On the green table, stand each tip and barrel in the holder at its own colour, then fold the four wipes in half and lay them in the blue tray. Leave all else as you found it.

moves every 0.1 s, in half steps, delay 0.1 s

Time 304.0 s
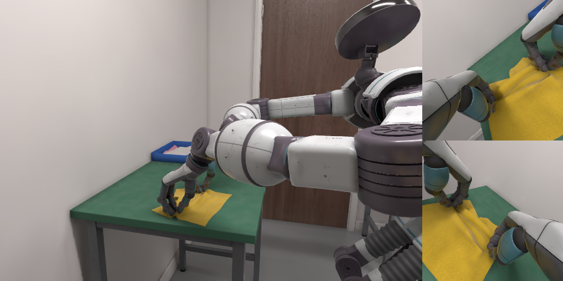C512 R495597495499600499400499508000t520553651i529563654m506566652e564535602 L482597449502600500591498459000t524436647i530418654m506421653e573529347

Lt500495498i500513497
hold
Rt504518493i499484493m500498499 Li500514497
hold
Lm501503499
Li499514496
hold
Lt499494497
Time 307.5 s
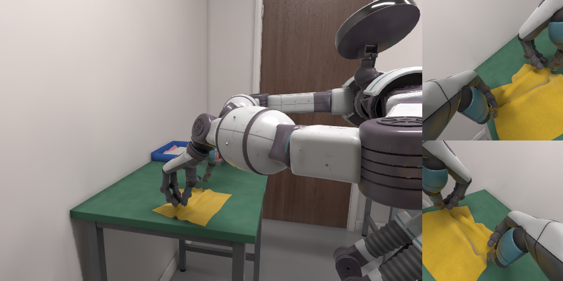C512 R495587495501600500400501508008t521543653i531572655m506571654e563529601 L482588449502600499591498458000t521452654i530432655m506432655e573526346

R499504498t501490500i500510500m500511500 Lt500511500i500490499m500489500
R501504498 L499502502t500508500i500493499m500492500
R502504499i499503500 L499502502
R500504500 L501502504
R500504500 L501502504
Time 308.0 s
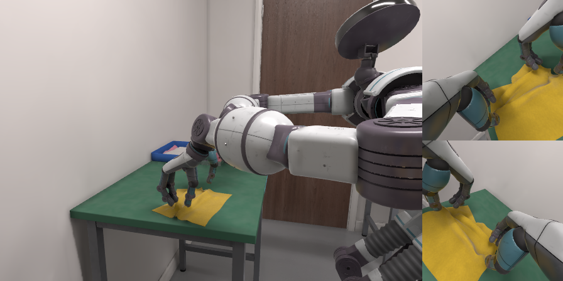C512 R495588494501600500400501508034t521531653i530585655m506585654e563530601 L482588450502600499591498459029t521466654i530417655m506417655e573526346

R499504498498500501500 L499502502
R499504498 L499502502
R500504500 L499502502
R502506499 L499504502
R500510500 L500508500
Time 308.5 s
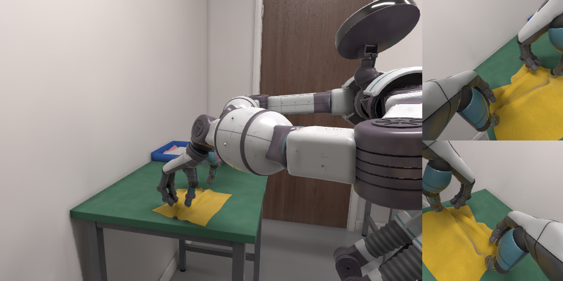C512 R495589494500600500400500508035t521530653i530585655m506586654e563531601 L481589451502600499591498458029t521466654i530417655m506417655e572527347

R500512500 L500512500
R500514500 L500514500
R499516498 L500514500
R500516500 L500514500
R500514500 L500514500
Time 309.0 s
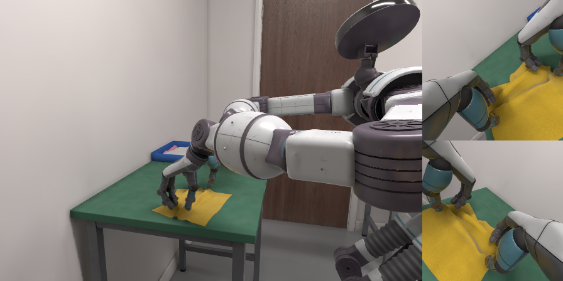C512 R495592494500600500400500508035t521530653i530585655m506586654e563533601 L481592451502600499591498459029t521466654i530417655m506417655e572527347

R500512500 L500514500
R500510500 L500512500
R500508500 L500510500
R500506500 L500508500
R500506500 L500506500
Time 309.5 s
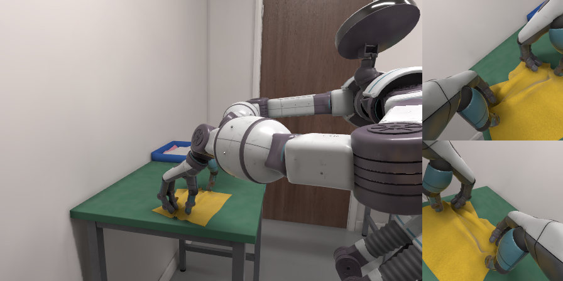C512 R495595494500600500400500508035t521530653i530585655m506586654e564535601 L481596451502600499591498458029t521466654i530417655m506417655e572528347

R500506500e500498500 L500506500
R500508500e500498500 L500506500
R500506500e500500500 L502506499
hold
L500502500
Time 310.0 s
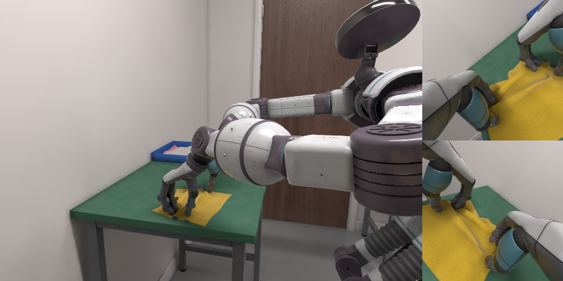C512 R495596494500600500400500508035t521530653i530585655m506585654e564535601 L481597451502600499591498458030t521466654i530417655m506417655e572529347

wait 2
Rt500502500i500498500m500498500 Lt500495500i500502500m500502500
Rt500505500i500495500m500495500 Lt500493500i500505500m500505500
Lt500493500
Rt500504500i500494500m500495500 Lt500494500i500505500m500505500
Rt500503500i500493499m500495500 Lt500494500i500505500m500505500
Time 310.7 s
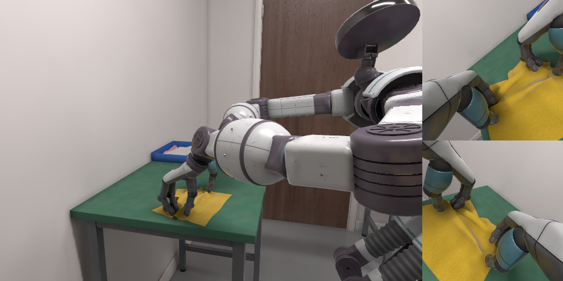C512 R495596494500600500400500508030t522533653i530584655m506583654e564535601 L481597451501600499591498458022t521462654i530420655m506419655e572529347

Rt500503500i500493499m500495500 Lt500494499i500505500m500505500
Rt500503500i500493499m500495500 Lt500493499i500505500m500505500
Rt500503500i500495500m500495500 Lt500493499i500505500m500506500
Rt500503500i500496500m500495500 Li500506500m500506500
Rt500504500i500496500m500495500 Lt500496500i500506500m500506500
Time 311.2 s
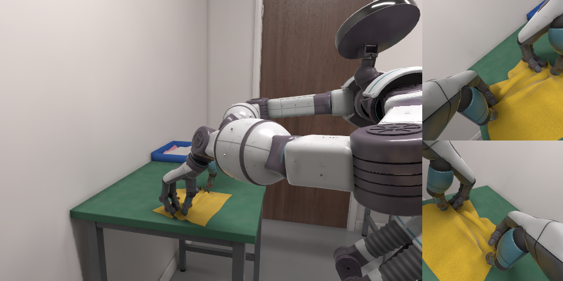C512 R495597494500600500400500508016t522538653i530575654m506575655e564535601 L481597451502600499591498458006t521453653i530427655m506426655e572529347

Ri500495500m500494500 Lt500497500i500506499m500506499
Rt499504500i500495500m500494500 Lt500496500i500507499m500506499
Rt499504500i500494499m500494499 Lt500495500i500508499m500506500
Rt500504500i500493499m500494499 Li500503499m500505500
Rt500505500i500494500m500494500 Lt500498499m500506499
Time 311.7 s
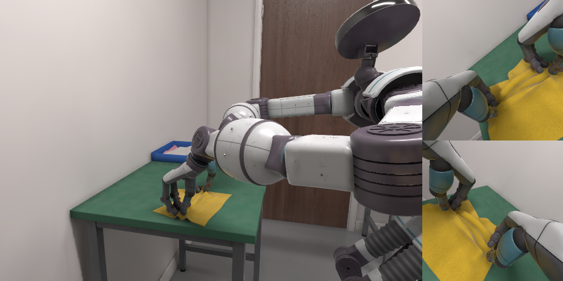C512 R495596494500600500400500508005t521543653i530570655m506568655e564535601 L481597451501600499591498459000t521451654i530432656m505434655e572529347

Rt500505500i500495500m500495500 Lt501487495i500511496m501505497
Rt500506500i500493499m500496500 Lt502478492i499517494m501507496
Ri500495499m500496499 Lt503471489i499521492m501508495
Rt501513496i500490497m500495497
Rt502523492i499484494m501491496
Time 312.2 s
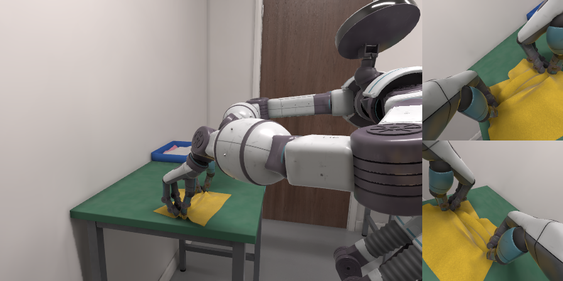C512 R495596494500600500400500508000t521544655i530565656m506563656e564535601 L481597451502600499591498458000t521451654i530434655m506436655e572529347

Rt503529489i499480492m501490495
Li496519492
hold
hold
hold
